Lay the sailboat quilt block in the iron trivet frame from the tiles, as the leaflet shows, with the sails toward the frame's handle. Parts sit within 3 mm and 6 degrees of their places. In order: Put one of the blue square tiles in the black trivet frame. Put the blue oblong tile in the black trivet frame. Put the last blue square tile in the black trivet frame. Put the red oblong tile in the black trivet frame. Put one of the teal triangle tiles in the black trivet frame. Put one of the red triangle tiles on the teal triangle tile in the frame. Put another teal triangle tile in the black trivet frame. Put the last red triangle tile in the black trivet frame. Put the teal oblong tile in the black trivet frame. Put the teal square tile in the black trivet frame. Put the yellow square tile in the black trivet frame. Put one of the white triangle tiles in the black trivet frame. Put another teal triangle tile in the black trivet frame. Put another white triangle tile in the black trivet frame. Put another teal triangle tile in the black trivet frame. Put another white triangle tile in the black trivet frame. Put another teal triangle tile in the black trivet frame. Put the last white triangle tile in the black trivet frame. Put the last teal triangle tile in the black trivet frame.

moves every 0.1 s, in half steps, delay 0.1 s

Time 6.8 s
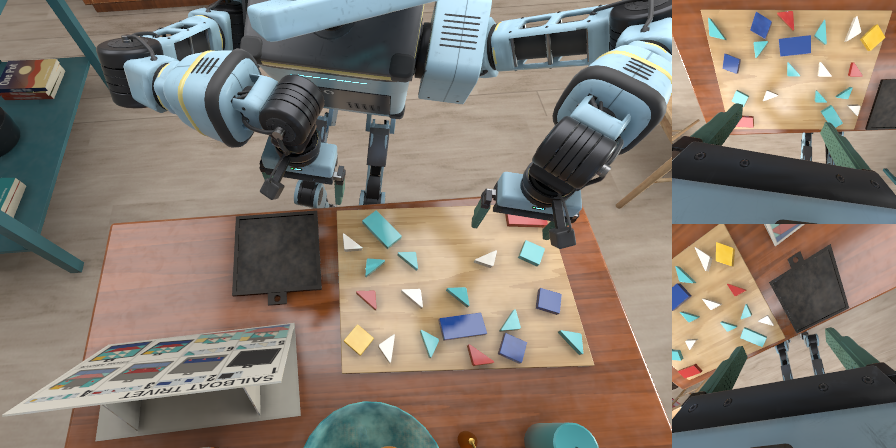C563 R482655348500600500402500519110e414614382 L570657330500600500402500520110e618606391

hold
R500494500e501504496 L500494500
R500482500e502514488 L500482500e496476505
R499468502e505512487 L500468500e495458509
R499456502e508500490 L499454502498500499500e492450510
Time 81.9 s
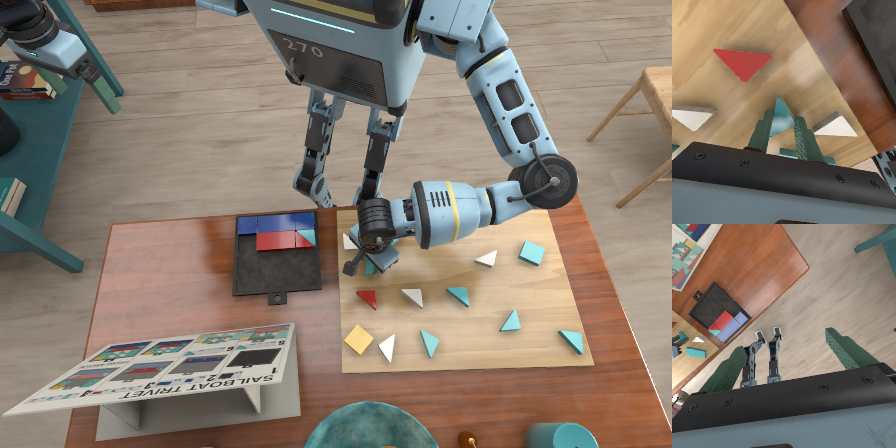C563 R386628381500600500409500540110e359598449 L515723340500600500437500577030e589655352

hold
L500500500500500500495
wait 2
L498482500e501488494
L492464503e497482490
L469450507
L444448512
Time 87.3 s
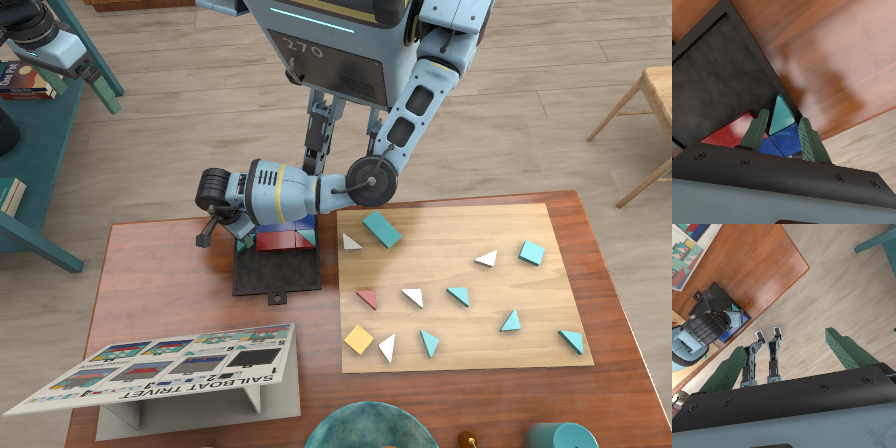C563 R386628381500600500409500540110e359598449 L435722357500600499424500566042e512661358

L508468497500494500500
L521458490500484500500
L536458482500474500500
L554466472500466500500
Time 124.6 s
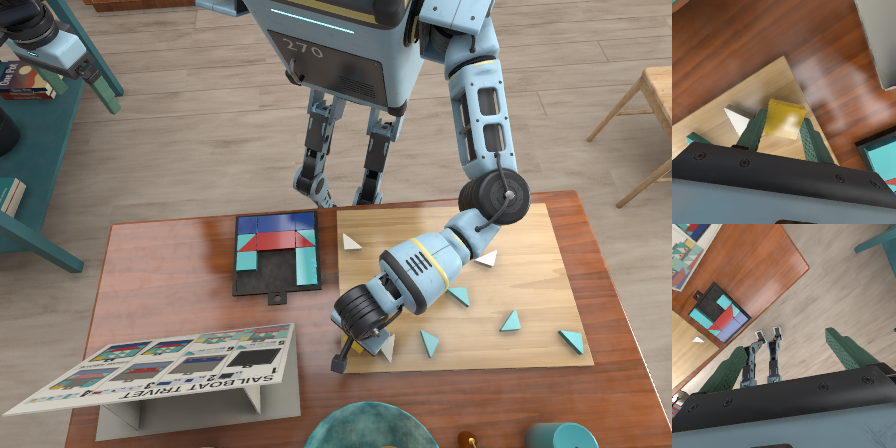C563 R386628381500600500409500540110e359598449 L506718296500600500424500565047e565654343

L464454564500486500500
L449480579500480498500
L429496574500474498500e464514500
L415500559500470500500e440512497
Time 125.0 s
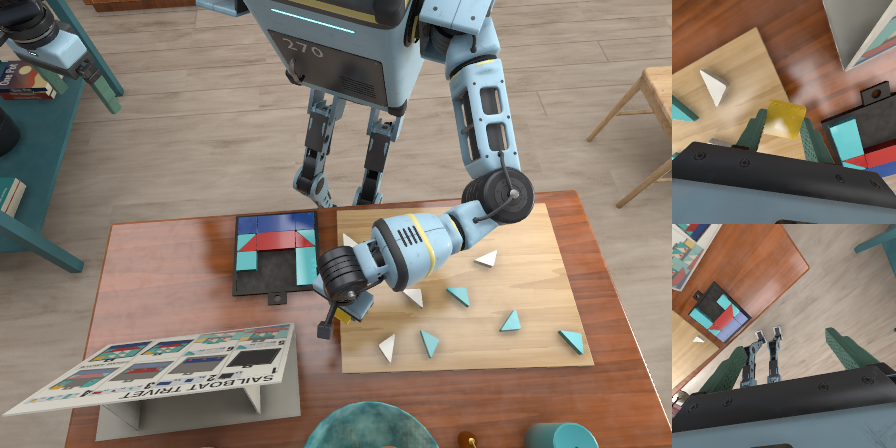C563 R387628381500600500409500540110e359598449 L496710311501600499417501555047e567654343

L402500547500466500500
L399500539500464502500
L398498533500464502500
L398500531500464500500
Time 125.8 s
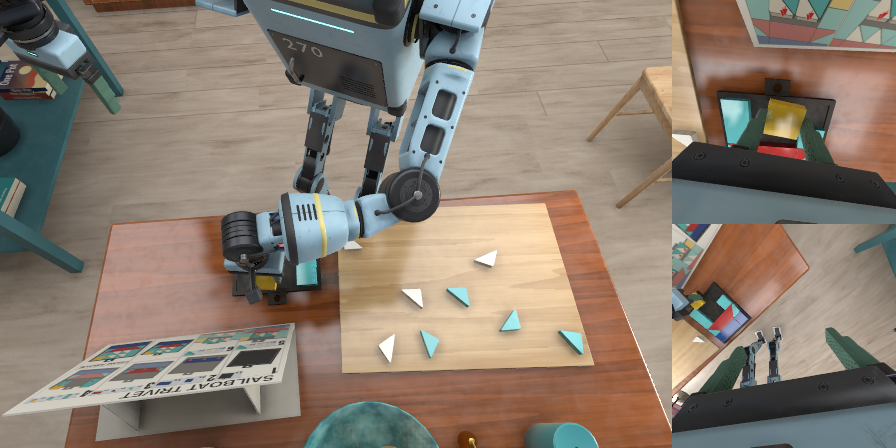C563 R386628381500600500409500540110e359598449 L452711327501600500400501505047e528657348

L442526515500482500500
L463532508500490500500
L481528504
L494520501
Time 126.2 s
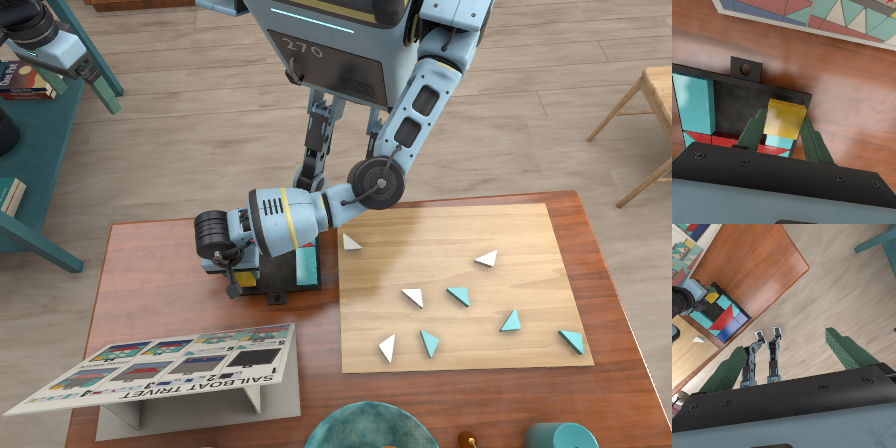C563 R386628381500600500409500540110e359598449 L441716330501600500400501494047e513656354

L500512500
L502504500500498500500
hold
hold
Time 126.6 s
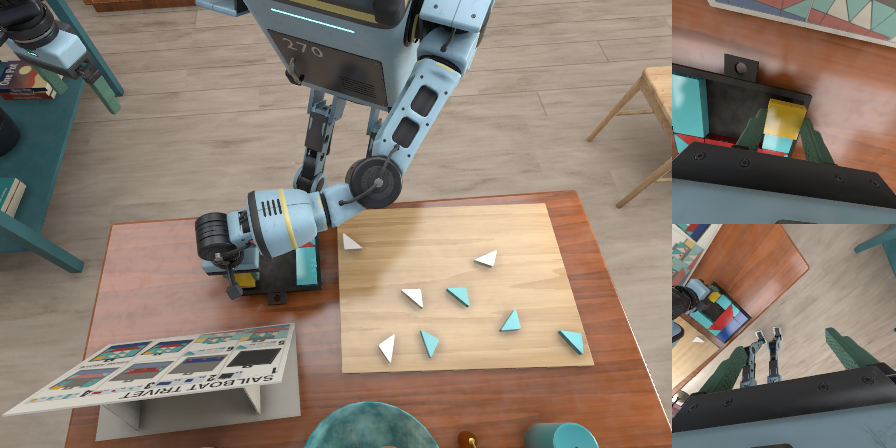C563 R387628381500600500409500540110e359598449 L440718330501600500400501493047e512657355

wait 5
L498502498500500502500
L498504498
L500508500
L500510502
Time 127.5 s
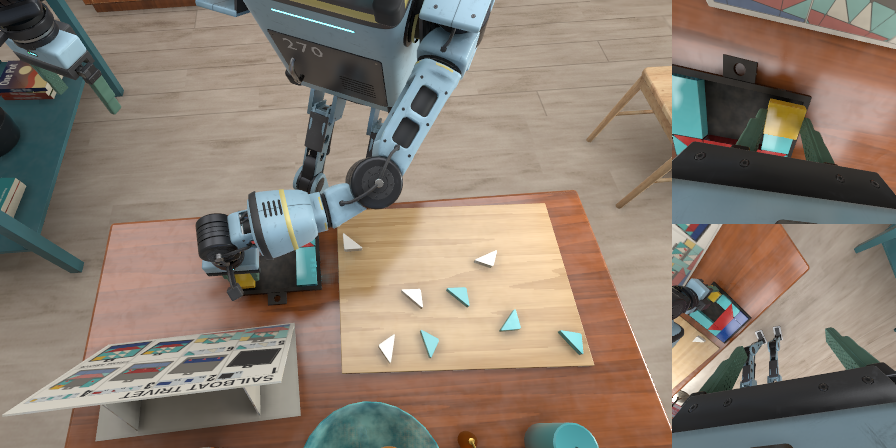C563 R386628381500600500409500540110e359598449 L440719330500600500400500493047e512658355

L500512500
L500512500
L500510500
L498508500
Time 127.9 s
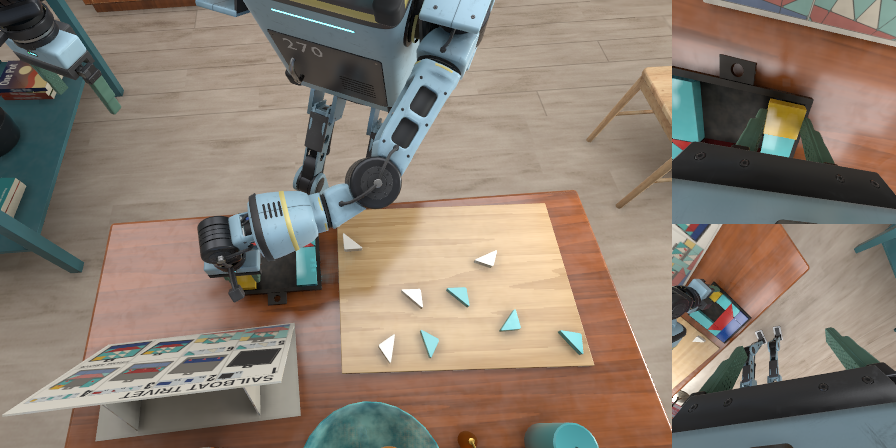C563 R386628381500600500409500540110e359598449 L440722330500600500400500493047e512658356

L498506500
L500506502
L500504502
L500504500
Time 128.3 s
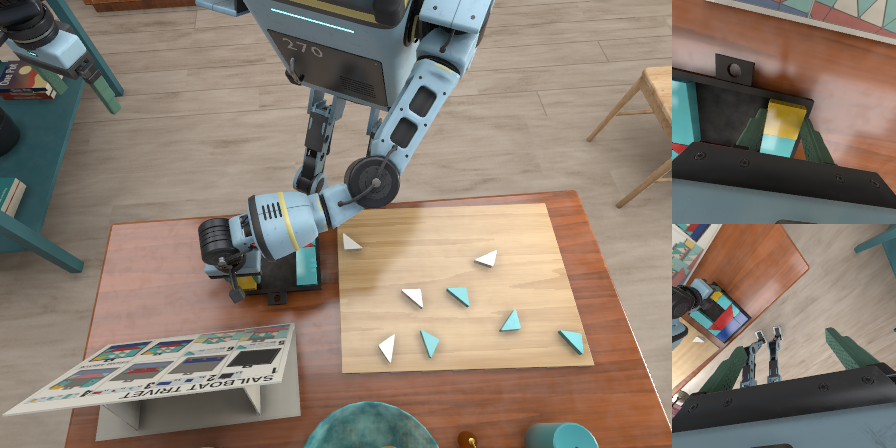C563 R386628381500600500409500540110e359598449 L440723330500600500400500493047e511659357

hold
hold
L500500500500500500510
L500500500500500500507
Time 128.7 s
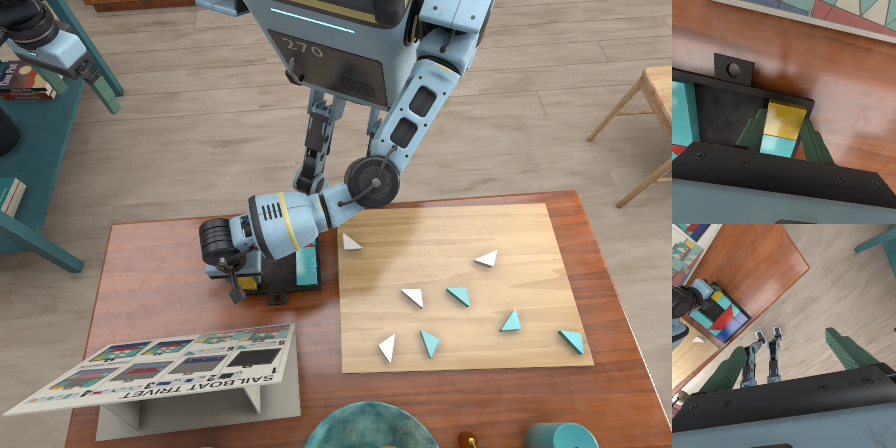C563 R387628381500600500409500540110e359598449 L440724330500600500400500493047e511659357

hold
hold
hold
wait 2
L502482500
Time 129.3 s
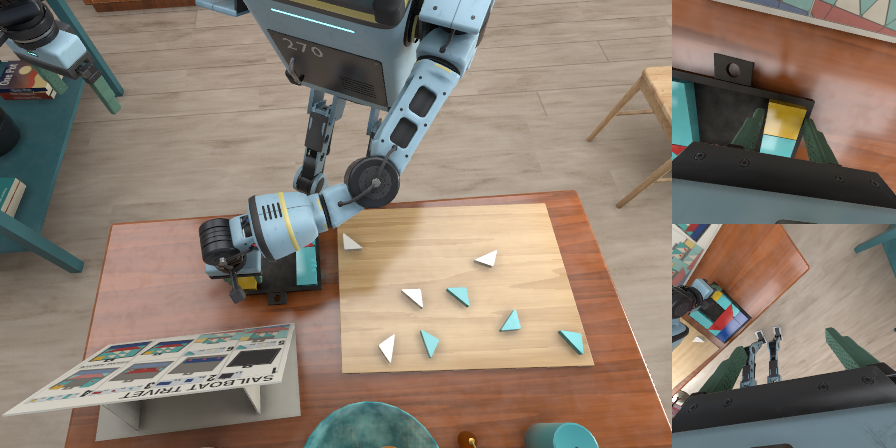C563 R386628381500600500409500540110e359598449 L440724330500600500400500493054e511659357

L508460497
L531446492500502500500
L556444484500504500500e565490459
L579458477500504500500e585496459
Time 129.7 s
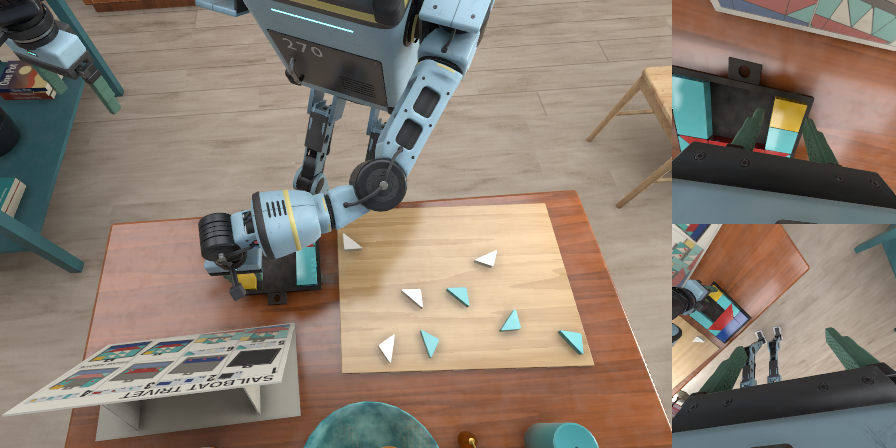C563 R386628381500600500409500540110e359598449 L443716329500600500400500494054e516658353

L596478475500506500500e596504467
L602492473502508500500e599508475
L604498474502510498500e599504481
L604502472500510498500
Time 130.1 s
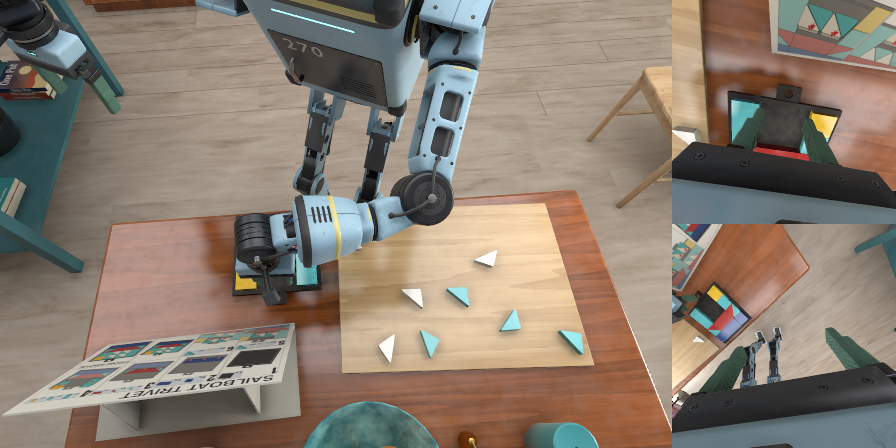C563 R387628381500600500409500540110e359598449 L463710324499600499400499498054e537658346

L602502469500510500500
L601500463502512500500
L597500459502512498500
L594500454500512498500
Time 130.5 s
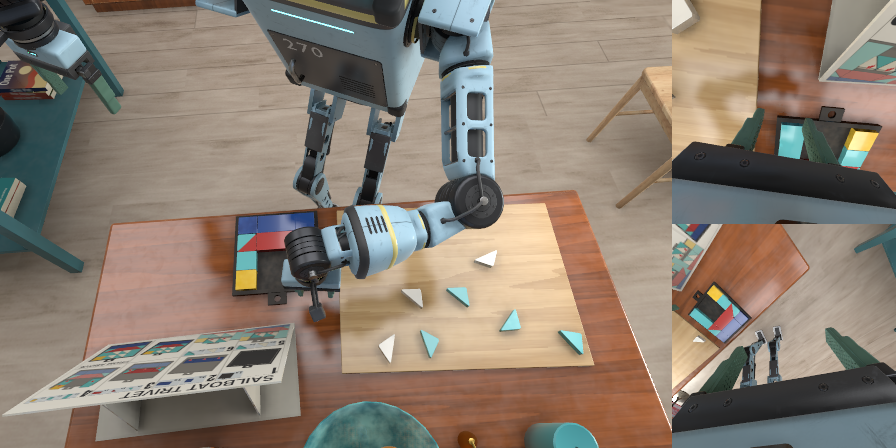C563 R387628381500600499409500540110e359598449 L486710317499600500400499507054e558658344

L591502448500510500500
L585502439500510500500e552476502
L580502433500510500500
L570504436500508500500
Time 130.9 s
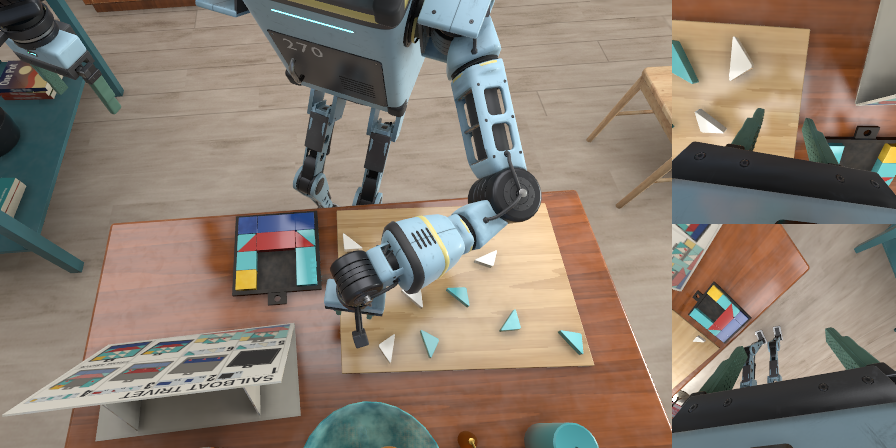C563 R387628381500600500409500540110e359598449 L506710305500600500401500516054e572654345

L561514445500506498500
L543522457500504500500
L529530471500502500500
L514528487
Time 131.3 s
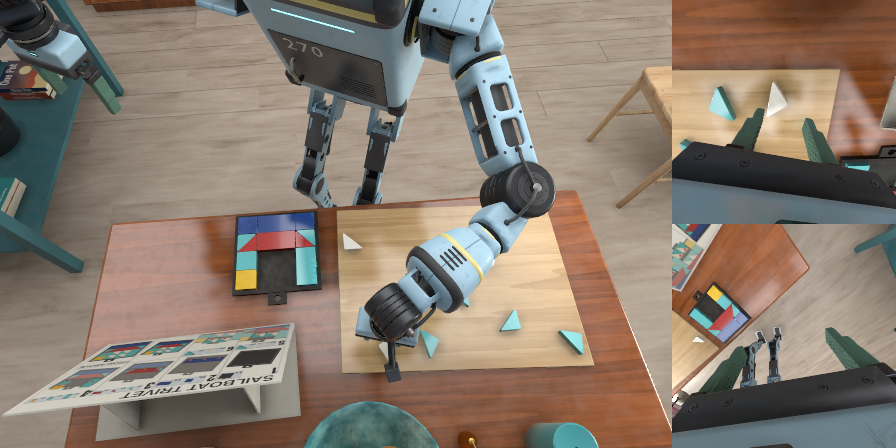C563 R386628381500600500409500540110e359598449 L519713293499600500402499521054e575652345

L502520496
L500510500
L500504500
hold
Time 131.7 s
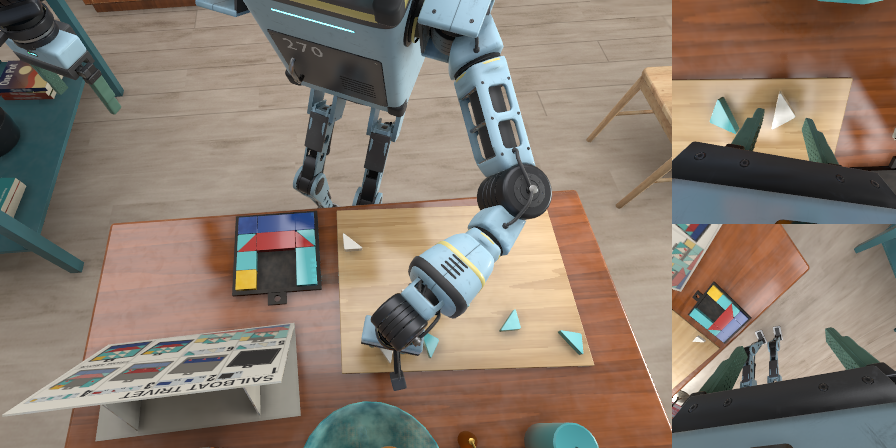C563 R386628381500600500409500540110e359598449 L521718291500600500402500521054e575654346

hold
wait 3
L498508502500500500489
L498516502
L500520500
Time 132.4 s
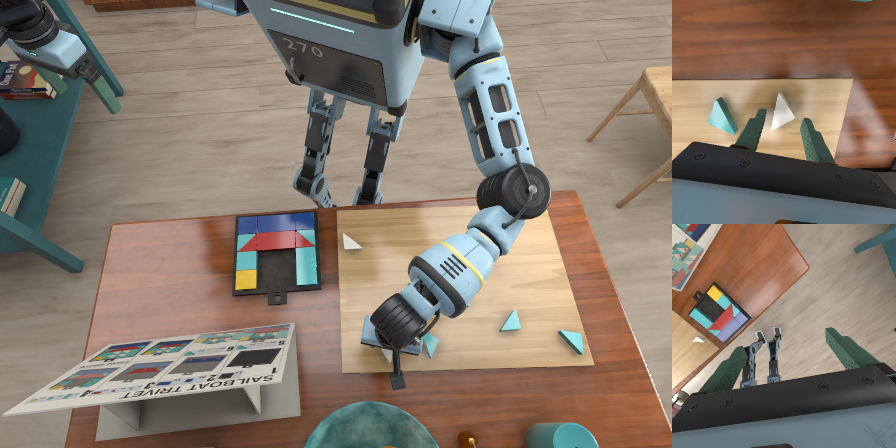C563 R387628381500600500409500540110e359598449 L521719291500600500402500521043e574654346

L500520500
L500514500
L500506500
L500502500
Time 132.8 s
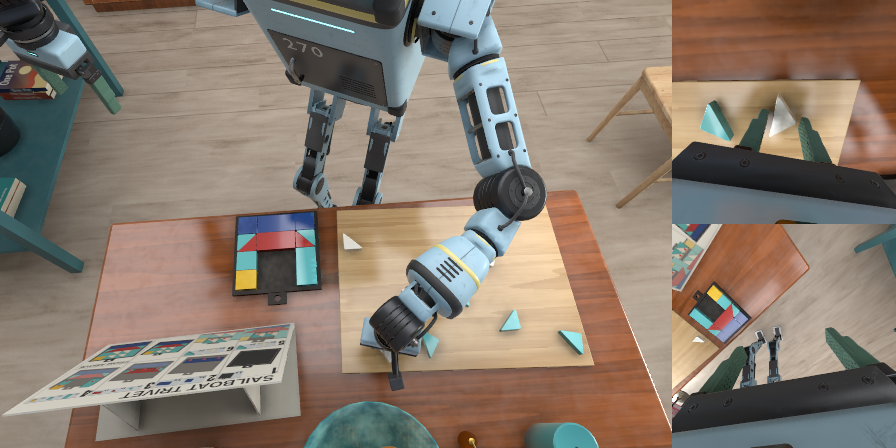C563 R386628381500600500409500540110e359598449 L521722291500600500402500521043e573656346

hold
hold
L500500500500500500484
hold
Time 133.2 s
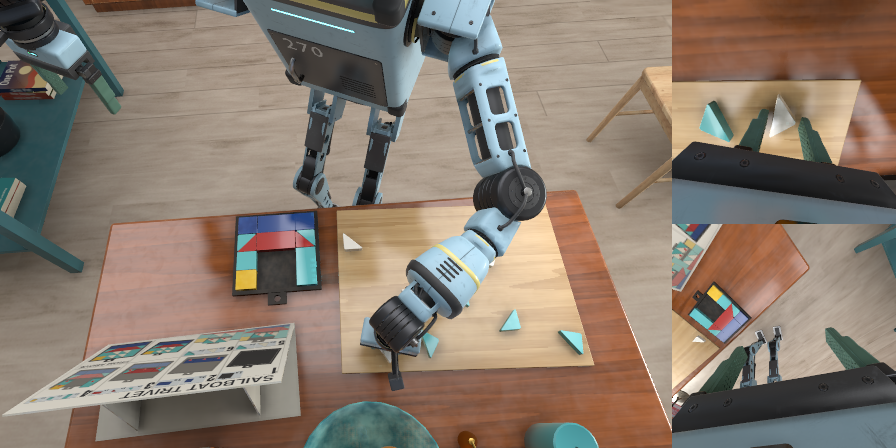C563 R386628381500600500409500540110e359598449 L521723291500600500402500521042e573656346

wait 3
L500500500500500500495
hold
hold
L498484502
L496466504500502500500
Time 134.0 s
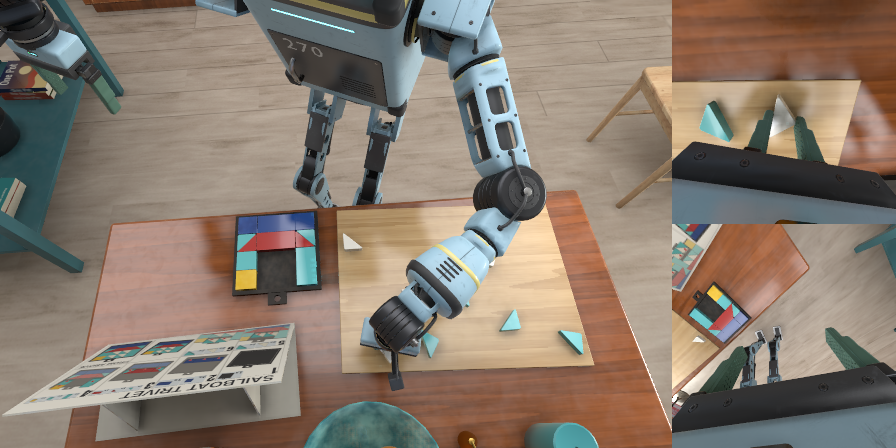C563 R386628381500600500409500540110e359598449 L521722291500600500402500521030e573656346

L491460507500508500500
L486466515502518498500
L477470524500528500500
L468472531500534500500e503486494
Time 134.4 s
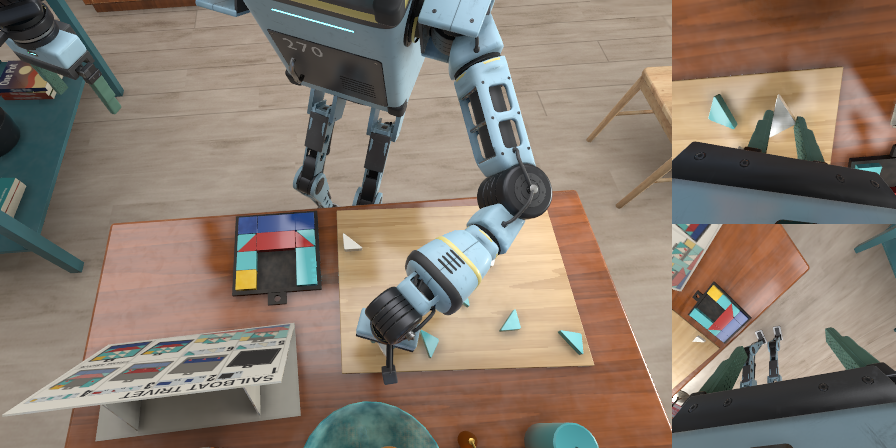C563 R387628381500600500409500540110e359598449 L518714294500600500405500530030e574654345

L466478534500538500500
L463486538502538500500
L461494540502538500500
L459498538500536500500
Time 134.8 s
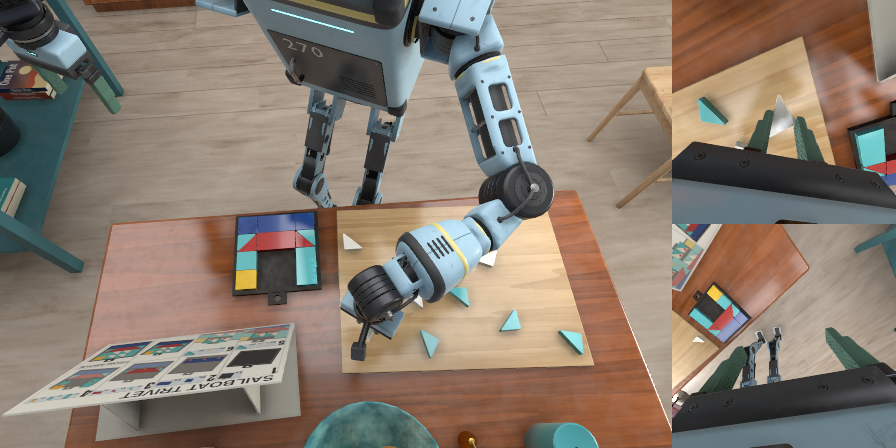C563 R386628381500600500409500540110e359598449 L510710302500600500417500556030e574652345

L459498538500536500500
L459498540500538500500
L459500540500538500500
L459500540500538500500
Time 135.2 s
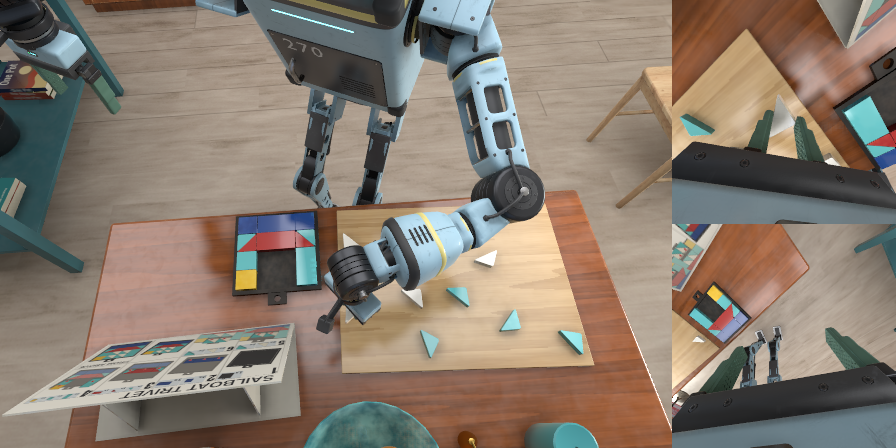C563 R386628381500600500409500540110e359598449 L501710311500600500437500578030e571653344

L461500540500536500500
L459500540500536500500
L461500540500538498500
L459500540500538500500e472496495
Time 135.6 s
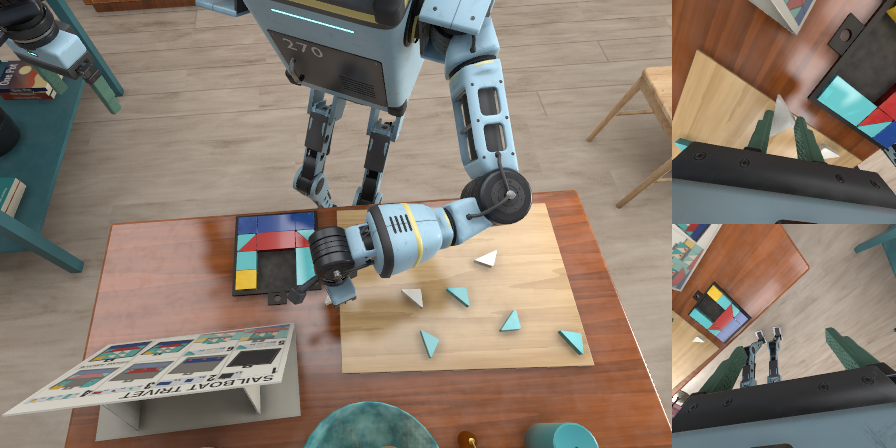C563 R387628381500600500409500540110e359598449 L492710319500600499462500592030e566654344

L459500540502536500500
L459500540502536500500
L461500540500538500500
L461500540500538500500
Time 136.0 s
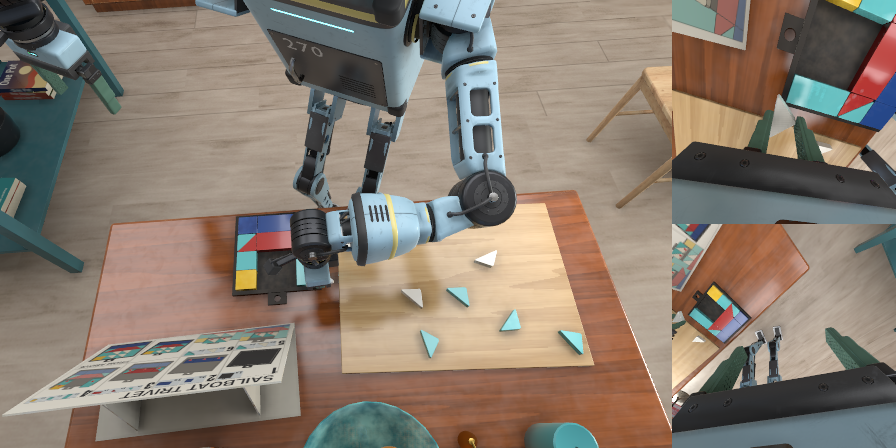C563 R386628381500600500409500540110e359598449 L483710328500600500490500599030e559654343

L461500540500536500500
L461502538500536500500
L462502536500538500500
L464504534500538500500
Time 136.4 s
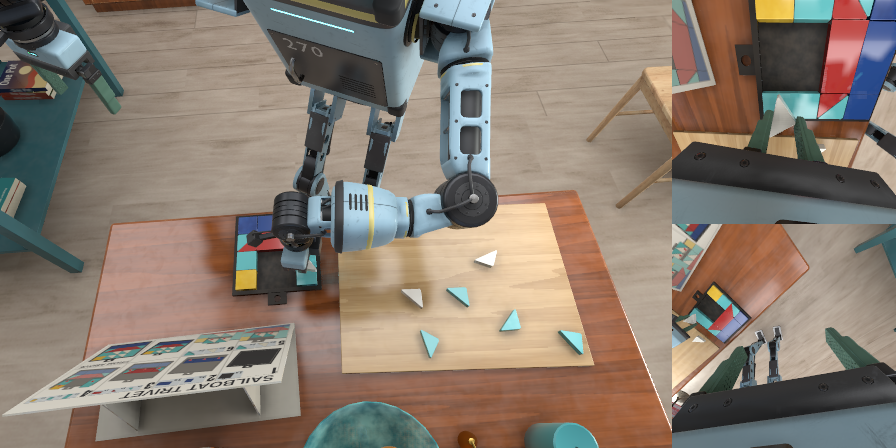C563 R386628381500600500409500540110e359598449 L475710337500600500519500598030e552655343

L468506531500536500500
L473510527500536500500
L477512524500538500500
L482514518500536500500
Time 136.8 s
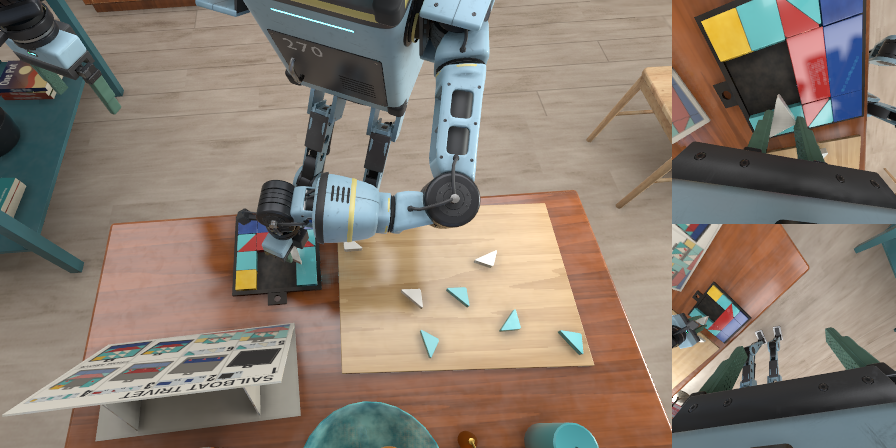C563 R386628381500600500409500540110e359598449 L468712344500600500546500589030e545655343

L488518513500532500500
L493520507500526500500
L496518504500514500500
L498514502
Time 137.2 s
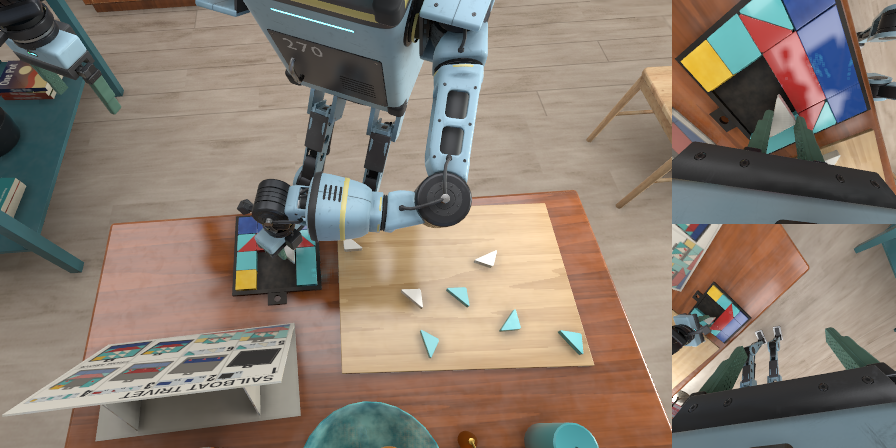C563 R386628381500600500409500540110e359598449 L465716346500600500565500576030e542656344

L500508500
L502502498500500500500
hold
L500500500
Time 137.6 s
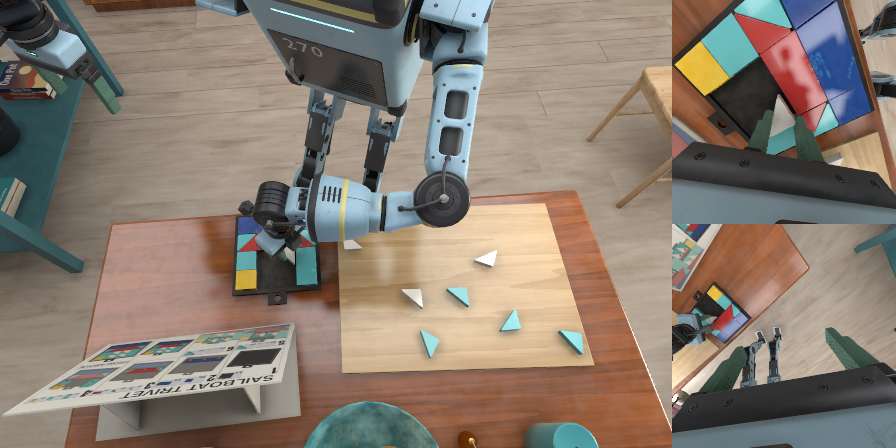C563 R386628381500600500409500540110e359598449 L466718346500600500565500576030e542657344

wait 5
L500502502
L500506504
L500508504500502500500
L500510502
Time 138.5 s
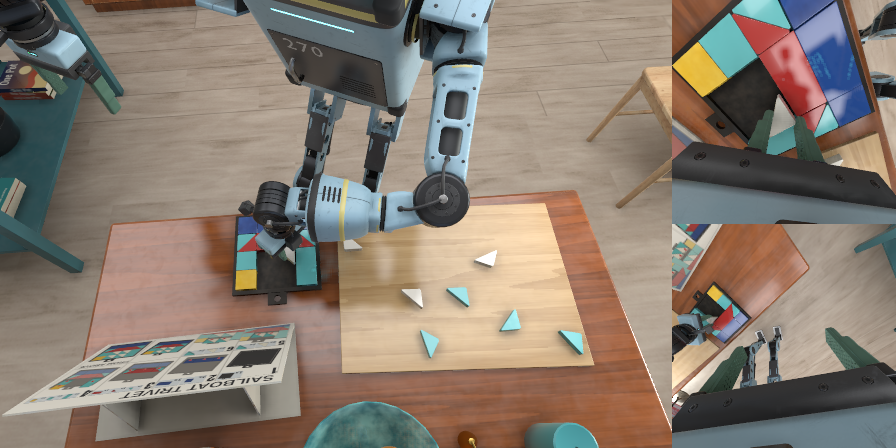C563 R386628381500600500409500540110e359598449 L465719347500600500565500576030e542657345

L502510500e500498498
L502510500
L502508500
L502506502
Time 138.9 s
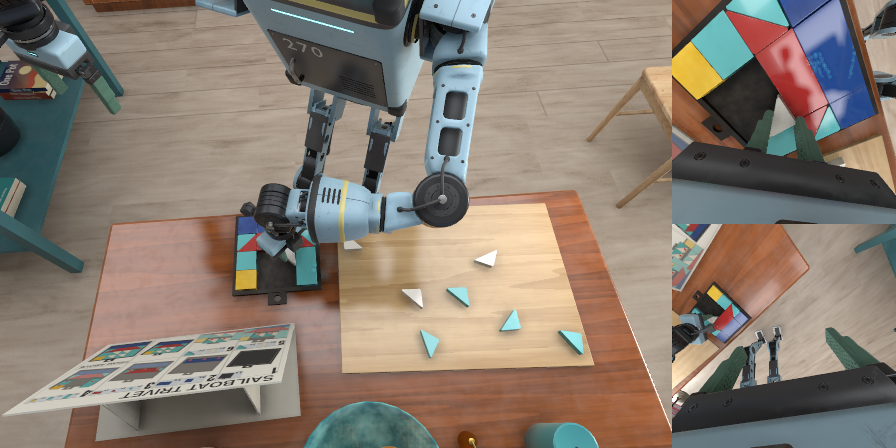C563 R386628381500600500409500540110e359598449 L466721347500600500566500575030e542657345

hold
hold
hold
L500500500500500500512
hold
